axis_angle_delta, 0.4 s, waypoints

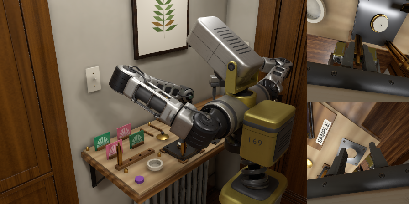R 319 -340 183, 0 0 -100, -71 -70 0, 48. L 266 29 115, 1 -1 -100, -5 -100 1, 16. Base. Camera -369 841 702, 66 -66 -37, -71 -70 -2

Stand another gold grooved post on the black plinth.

left position: 0.0 0.0 -1.1; gripper: 1.0
base: 0.0 0.0 0.0
